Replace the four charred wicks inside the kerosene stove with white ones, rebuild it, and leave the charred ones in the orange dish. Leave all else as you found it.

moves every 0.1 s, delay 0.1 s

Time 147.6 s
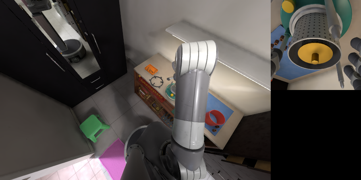C561 R605683364541591498504500600135t500421676i530577679m500579679r470575679e545551301

R505465494500499500500
R512471488500498501500e505482480
R523479478500497503500t500498500r500501500
R532485469500495505500
R537491464500493506500
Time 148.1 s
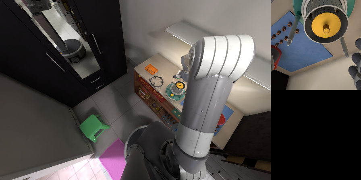C561 R614668355537593501498500600139t500418676i530580679m500580678r470580678e552539289

R537496463499492507500
R537501463499492507500
R538503463499493506500
R538505463499493506500
R537507464499493507500
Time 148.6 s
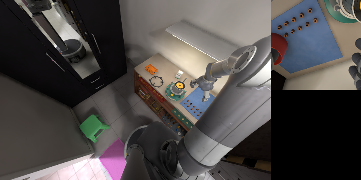C561 R635668335525597504483500599140t500417676i530580679m500580678r470580678e570534277

R537509463499493507500
R537511463499492506500
R536512464498492506500
R537513465498493506500
R536515465498493506500
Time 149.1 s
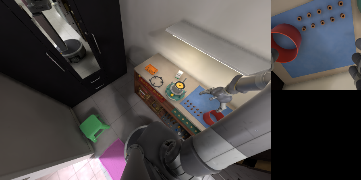C561 R655675314512599504469500595140t500417676i530580679m500580678r470580678e590538269

R536516465498492506500
R535519466498492505500e534519492
R534522468498493505500e533521494
R528525473498495504500
R521527479499497502500
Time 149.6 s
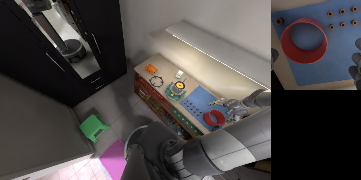C561 R674686296501600501456500590140t500417676i530580679m500580678r470580678e609549265

R511524488499498501500
R504517496
R501508500
R500502500
hold
